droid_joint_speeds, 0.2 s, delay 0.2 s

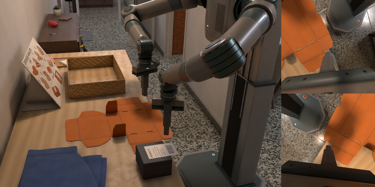R joints 68 36 -103 123 59 -78 -16, 427 -134 50, 1 1 -100, 95 31 1, 0. L joints 84 45 -124 123 63 -61 -26, 440 238 50, 0 -1 -100, -93 37 -1, 0. Torso joints 801. Base. Camera 846 1262 788, -24 -86 -45, -96 27 0

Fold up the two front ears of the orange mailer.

[-0.08, -0.02, -0.03, -0.09, -0.08, 0.06, -0.03, 1.00, -0.10, -0.03, -0.01, -0.08, -0.09, 0.05, 0.01, 1.00, 0.000, 0.000, 0.000, 0.00]
